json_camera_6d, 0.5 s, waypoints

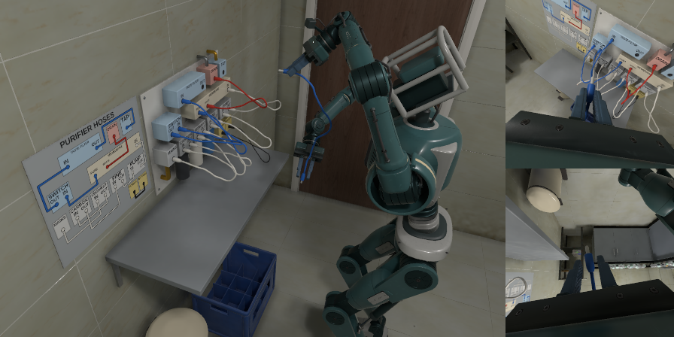R 193 25 1441, -26 92 -30, 96 25 -8, 28. L 120 -308 1188, -75 56 35, -4 -56 83, 13. Base. Camera 1763, 1 -83 -56
{"right": {"position": [0.193, 0.025, 1.441], "rotation": [-0.003, 0.309, 0.951, 0.965, 0.252, -0.079], "gripper": 0.028}, "left": {"position": [0.120, -0.308, 1.188], "rotation": [-0.661, -0.608, -0.440, -0.035, -0.561, 0.827], "gripper": 0.013}, "base": [0.000, 0.000, 0.000]}

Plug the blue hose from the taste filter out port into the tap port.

{"right": {"position": [0.193, 0.025, 1.441], "rotation": [0.005, 0.299, 0.954, 0.966, 0.243, -0.082], "gripper": 0.000}, "left": {"position": [0.120, -0.307, 1.188], "rotation": [-0.661, -0.608, -0.440, -0.035, -0.561, 0.827], "gripper": 0.000}, "base": [0.000, 0.000, 0.000]}
